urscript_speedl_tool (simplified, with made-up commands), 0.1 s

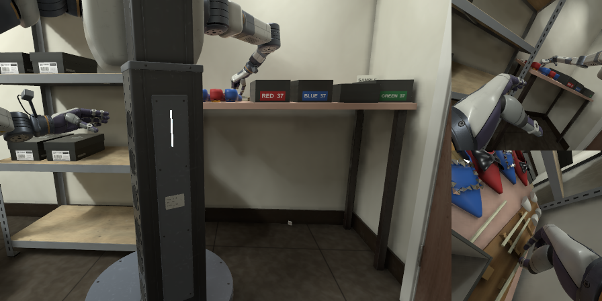R 70 -9 1542, 1 90 44, -100 0 2, 9, tips 15 29 124, 15 63 126, 7 43 71, -10 41 65, -22 39 58. L -425 90 868, 95 24 19, 10 34 -94, 96, tips 15 12 123, 21 -106 124, 4 -106 125, -13 -107 122, -28 -104 102. Base. Camera 854, 0 21 98, 100 0 0

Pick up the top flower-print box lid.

right: speedl(in_tool([-0.003, -0.003, -0.008, 0.00, 0.00, 0.00]), a=5)
right: rq_move(236)
right: set_thumb([0.000, 0.000, 0.000])
right: set_index([0.000, 0.000, 0.000])
right: set_middle([0.000, -0.001, 0.016])
right: set_ring([0.000, 0.000, 0.000])
right: set_little([0.000, 0.000, 0.000])
left: speedl(in_tool([0.000, 0.000, 0.000, 0.00, 0.00, 0.00]), a=5)
left: rq_move(0)
left: set_thumb([0.000, 0.000, 0.000])
left: set_index([0.000, 0.000, 0.000])
left: set_middle([0.000, 0.000, 0.000])
left: set_ring([0.000, 0.000, 0.000])
left: set_little([0.000, 0.000, 0.000])
set_base([0.000, 0.000, 0.00])
